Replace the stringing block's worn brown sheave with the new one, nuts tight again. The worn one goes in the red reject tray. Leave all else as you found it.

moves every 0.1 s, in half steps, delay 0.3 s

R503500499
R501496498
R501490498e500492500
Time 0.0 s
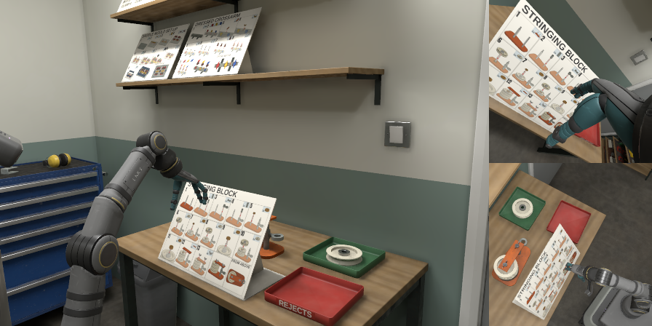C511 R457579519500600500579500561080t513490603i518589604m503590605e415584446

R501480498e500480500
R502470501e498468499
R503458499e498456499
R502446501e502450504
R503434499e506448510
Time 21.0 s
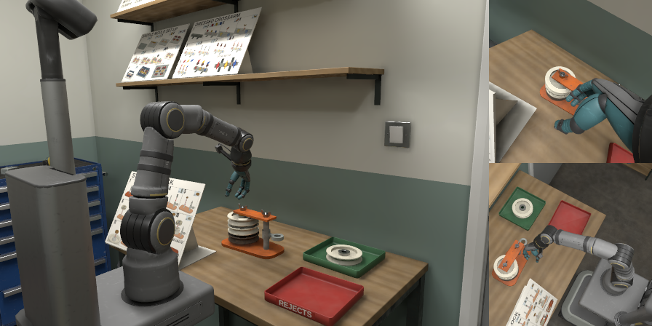C511 R490585563456590499561531573040t513513605i518565605m503566605e451515481

R579494521491482461500
R561496517491486470500
R547496513495490478500
R529498509
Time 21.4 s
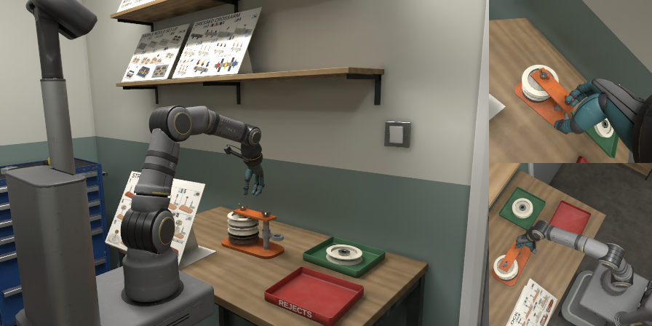C511 R504584567474596491558523578040t513513605i518565605m503566605e454519490

R516498503499496492500
hold
hold
R503500500500500500500
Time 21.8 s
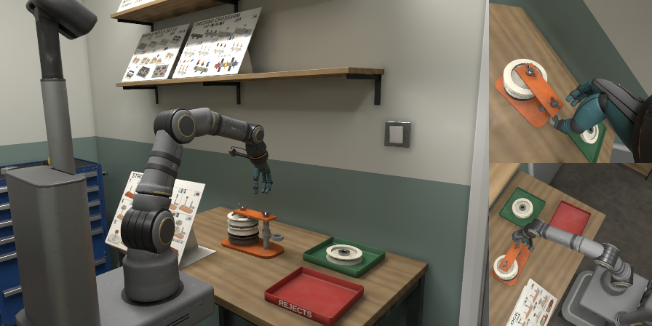C511 R512584569489598486556518581040t513513605i518565605m503566605e455521494

hold
hold
Ri500501500
Rt513505500i500509500m500504501
Rt535524494i502526496m500517502
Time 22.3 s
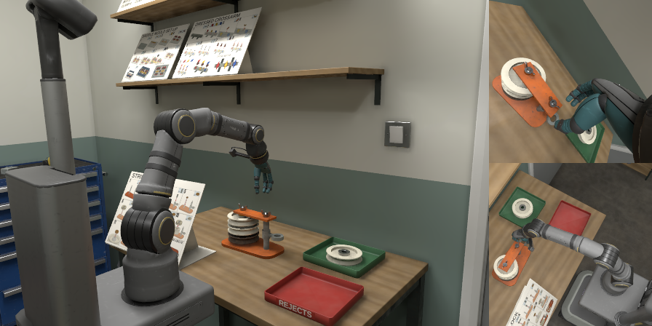C511 R513584569491599486555517581040t513513605i518565605m503566605e455521494

Rt545543481i504545484m500537498
Rt533556467i504542480m501550487
Rt506556461i503531480m501542483
Rt490539472i501513488
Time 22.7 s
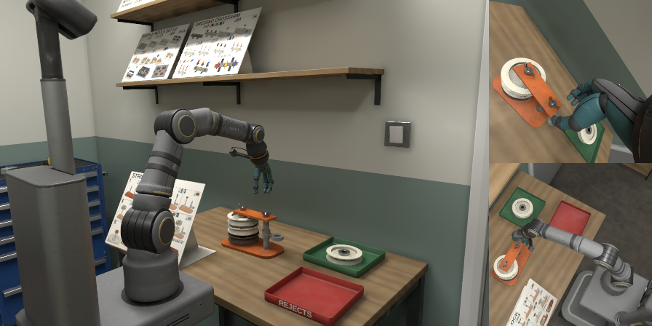C511 R513584569490598486555517581041t519515605i518570606m503567606e455521494

Rt486521485i501504496m500511491
Rt491505500i501497503m500499501
Rt494495508i501489510m500459516
Rt491488514i502483513m500418499
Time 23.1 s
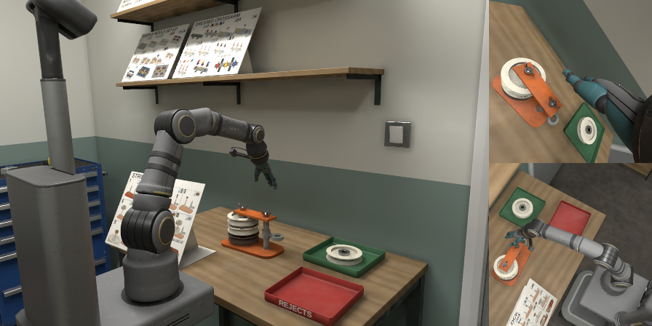C511 R513584569490598486555517581027t557580566i522618584m504621593e455521494

Rt484483513i502481513m501417466
Rt482485509i501486508m502447451
Rt488491503
Rt494495501i500494503m500498487
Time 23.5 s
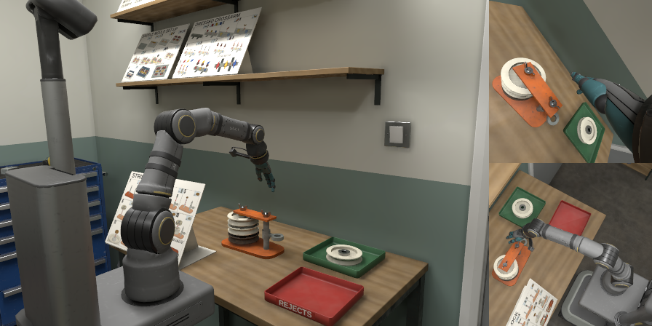C511 R513584569490598486555517581003t545581571i523609592m503585606e455521494

Rt498497501i500496502m500500494
R501500498m500501496
R503512500m500501496
R506526499t500499500
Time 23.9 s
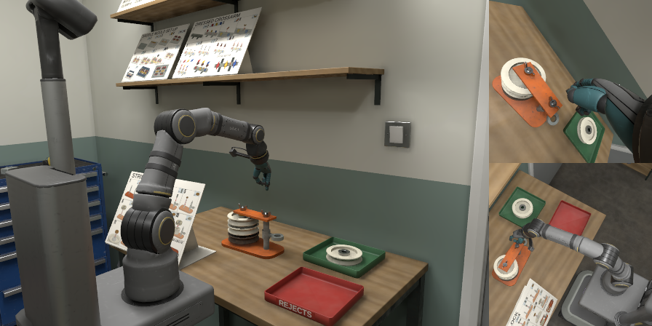C511 R513584569490598486555517581000t529567579i524595600m505533558e455521494

R506554499
R504576498
R501588498
R501588498
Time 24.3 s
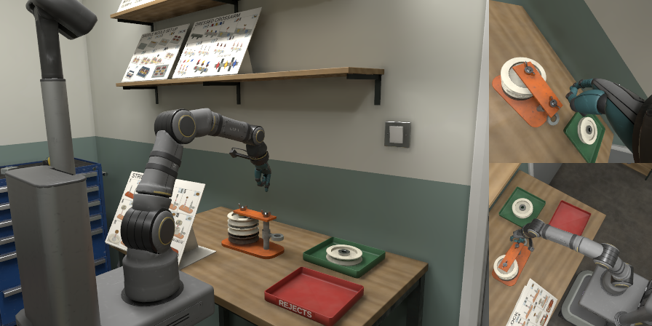C511 R513584569490598486555517581000t528566580i524593602m505534554e456521494

R500574500
R501556498
R501534498
hold
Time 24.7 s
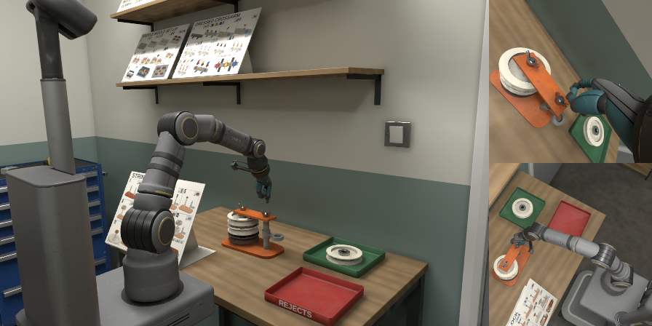C511 R514595569490598486555517581000t528565579i524592602m505534554e457523496

hold
hold
hold
R492500501
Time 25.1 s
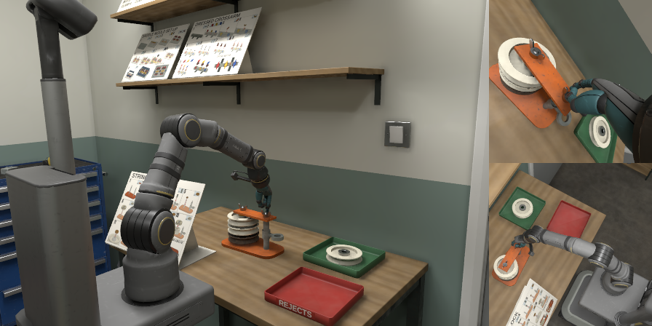C511 R514604569490598486555517581000t528565579i524592602m505534554e458524498

R483500502
R474498500500498500500
R473498495
R470498486
R470500473
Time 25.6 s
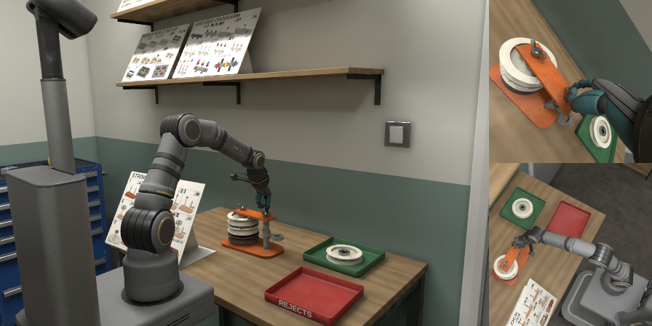C511 R513604569490598486555517581000t528565579i524592602m505534554e458524498

R479498457
R492498444
R523498441
R552498453i500497502
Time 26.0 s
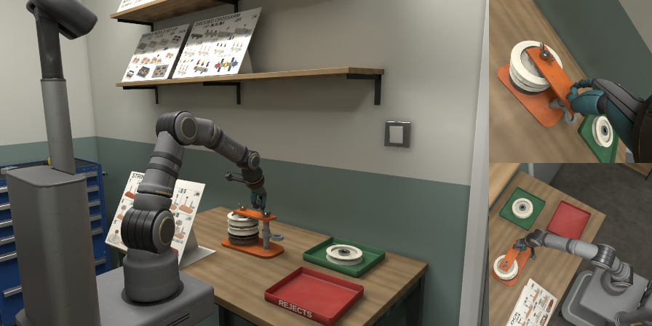C511 R509604568491599486555517582000t528565579i524594601m505534554e455522496

R570498488i499496502
R568498525i498495502
R541500557i497498501
R502500572i497500500
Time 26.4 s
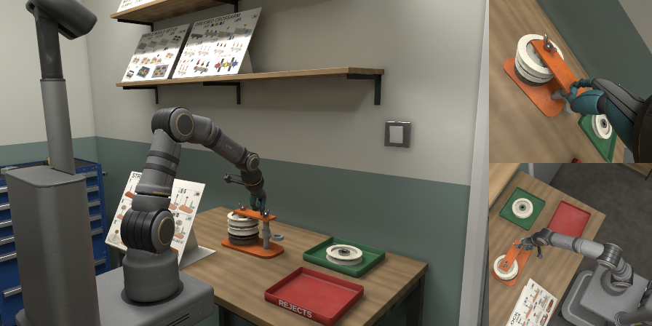C511 R509604560491599486555517582000t528565579i526595601m505534554e455520491

R461500553
R433500525i499505498
R432498482i501505498
R450498448i501503499
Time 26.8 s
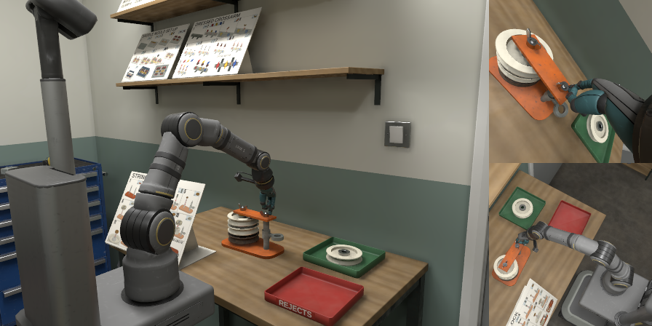C511 R517604565490598485555518582000t528565579i523586604m505534554e460524496

R492498431i502500500
R532498436i502497501
R564500467i502496502
R574500504i500496502
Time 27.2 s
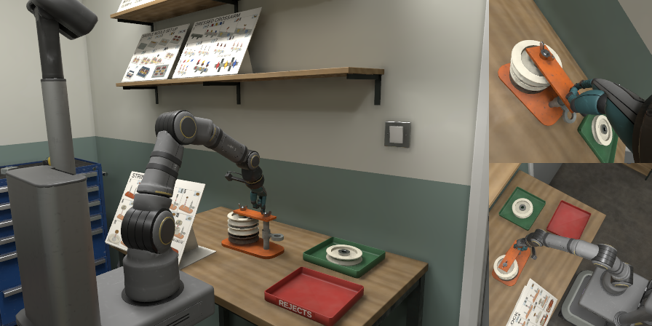C511 R509604567491599486555517582000t528565579i521594601m505534554e455521494

R554500545i498496502
R522500568
R476498563i498500500
R443498541i498502499
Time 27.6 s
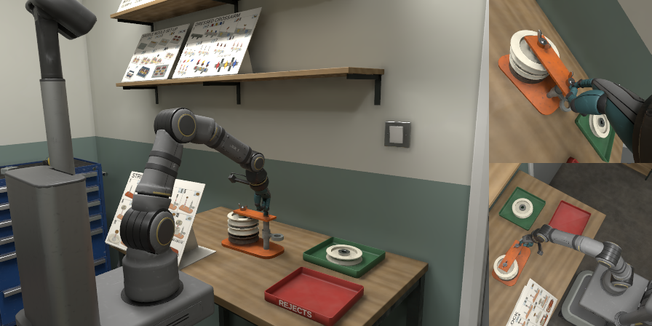C511 R512604560491599486554517582000t528565579i527593602m505534554e457521492

R429498498i500502499
R437498460i502502499
R474498434i502502499
R515498429i502500499
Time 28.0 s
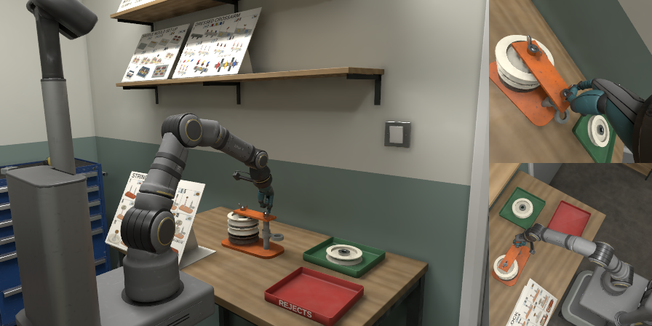C511 R514604568490598485555518582000t528565579i522589603m505534554e458524498

R554500454i501499500
R573500490
R563500531
R538500560i498499501
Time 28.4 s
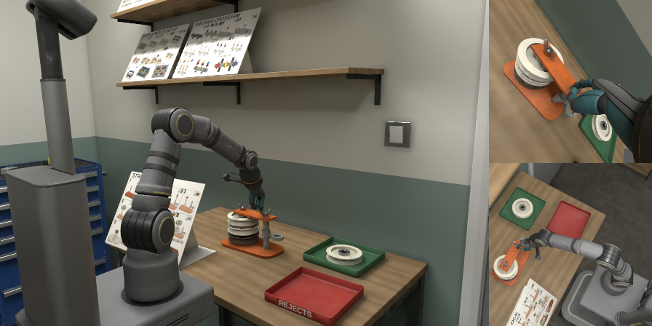C511 R508603562491599486555517582000t528565579i525595600m505534554e454520491

R493498567i498501500e497524544
R455498554i498503499
R432498516
R432498475i501503499
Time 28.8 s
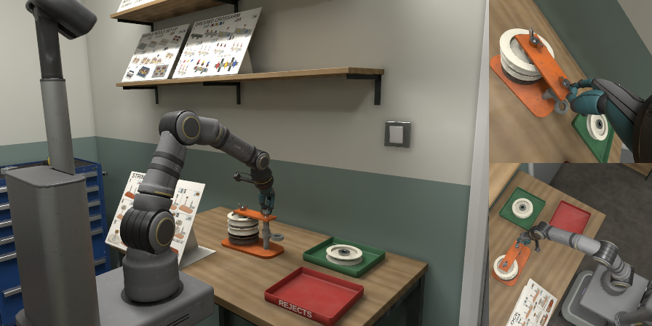C511 R517603563490598485554518582000t528565579i525589603m505534554e459523495

R460498441i502502500
R498498428
R539500444i502497501
R567500472i500494502
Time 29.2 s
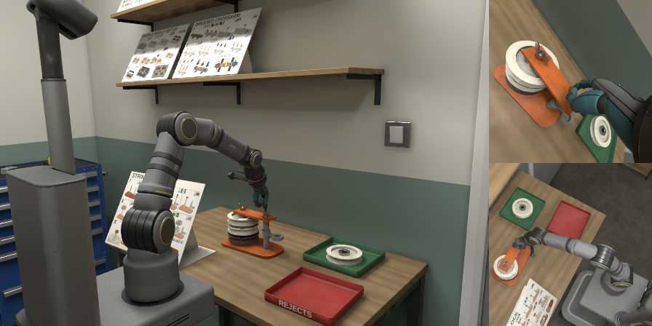C511 R511603569490598485555517582000t528565579i521593601m505534554e455522496

R570500516
R553500549i498497501
R512500567i498500500
R469500563i498502500
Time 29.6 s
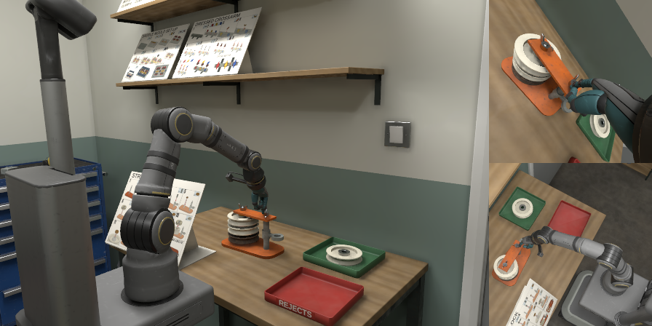C511 R511603560491599486554517582000t528565579i527594601m505534554e455520491

R438500531i498503499
R428500492i500504499
R449498455i501504499
R481498432
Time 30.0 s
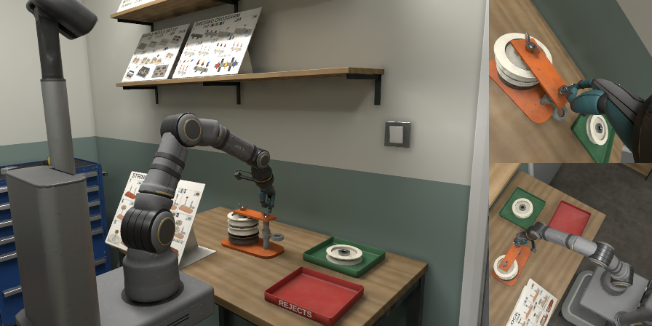C511 R516603567490598485555518582000t528565579i523588603m505534554e458524498

R520498436i502500500
R544500456i501499500
R548500483i501498500
R543500502i500499500
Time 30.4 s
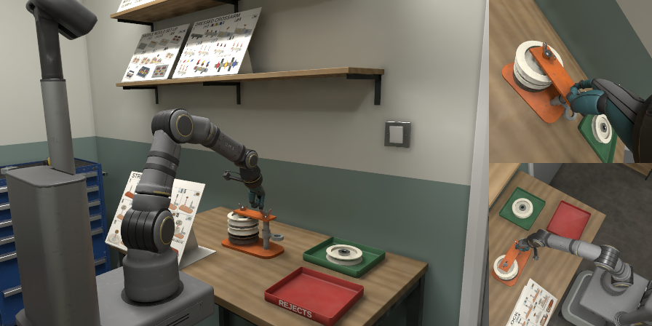C511 R507603564491599486555517582000t528565579i523594602m505534554e454520493

R528500507
hold
hold
hold
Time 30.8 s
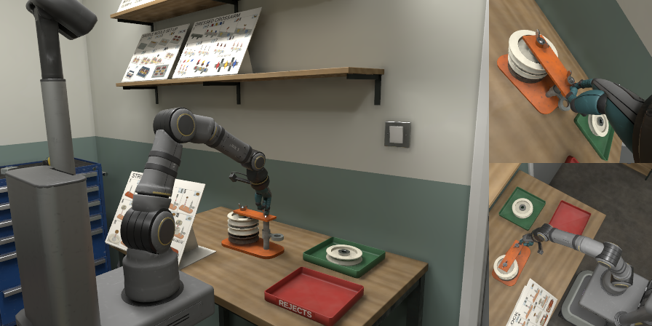C511 R513603559490598486555517582000t528565579i524592602m505534554e456520492

hold
R500496497
R497492495
R497482495
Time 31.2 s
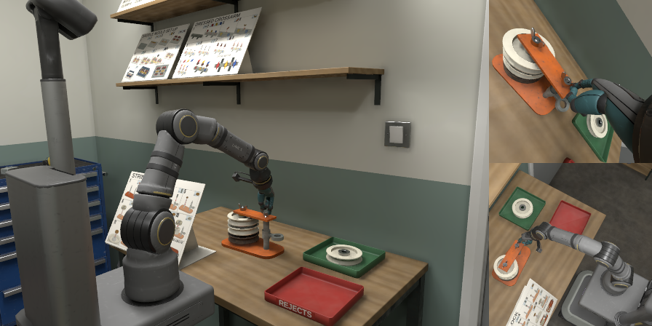C511 R515603560490598485555517582000t528565579i524592602m505534554e457521493

R497468497
R499448502
R492432509
R475438536
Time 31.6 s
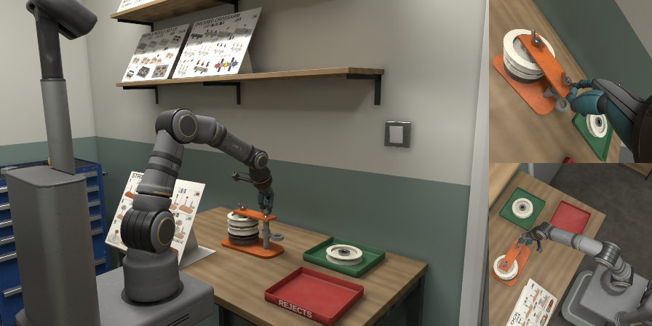C511 R515602560490598486555517582000t528565579i524592602m505534554e456521492

R452458567
R433482593
R424498604
R426508602
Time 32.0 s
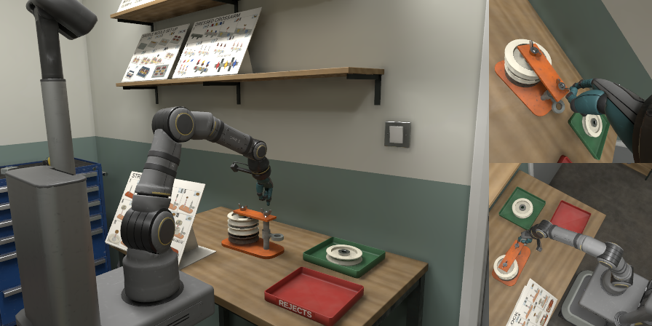C511 R514595560491599486555517582000t528565579i524592602m505534554e455519490

R431512593
R439514580
R451514566
R463512550
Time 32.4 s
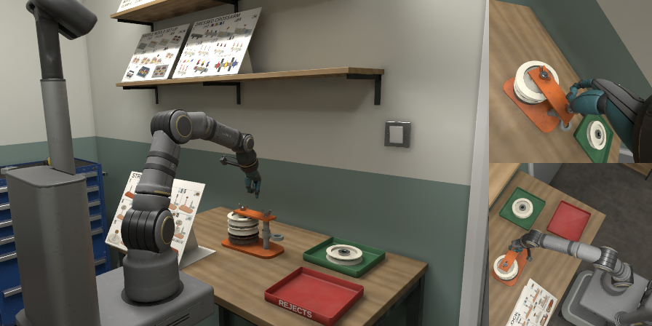C511 R503592575490598485555518582000t528565579i524592602m505534554e453522497

R475508536
R485504521
hold
hold
